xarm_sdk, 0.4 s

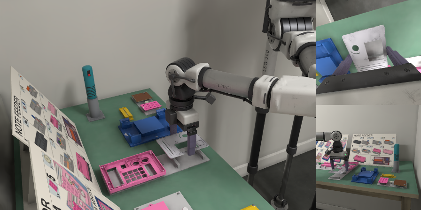R 607 -38 55, 0 0 -100, 12 99 0, 99. Base. Camera 1020 557 581, -43 -76 -48, -86 51 -5
arm.set_servo_cartesian([607.5, -37.5, 55.4, 179.9, 0.0, 173.4])
arm.set_gripper_position(763)
base.move(0.0, 0.0, 0.0)

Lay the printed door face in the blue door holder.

arm.set_servo_cartesian([615.7, -128.0, 63.6, 179.9, -0.1, 173.3])
arm.set_gripper_position(695)
base.move(-0.1, 0.0, 0.0)
